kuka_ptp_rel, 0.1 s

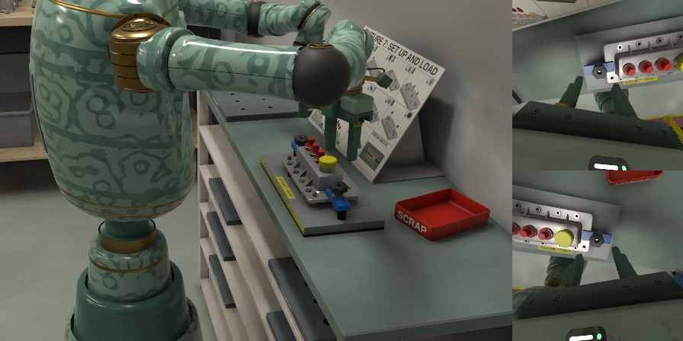R joints 101 40 -97 113 123 -103 76, 431 -156 161, 1 0 -100, 48 -88 1, 52. L joints 79 31 -72 113 128 -131 -69, 409 105 155, -1 0 -100, -28 -96 1, 53. Torso joints 355. Base. Camera 90 -1375 691, 13 90 -42, 99 -13 3

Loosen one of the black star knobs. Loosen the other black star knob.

R: PTP_REL {A1 -0.38, A2 -0.11, A3 -0.05, A4 -0.10, A5 -0.49, A6 0.23, A7 -0.07}
L: PTP_REL {A1 -0.21, A2 -0.17, A3 0.27, A4 0.07, A5 0.20, A6 -0.50, A7 -1.78}
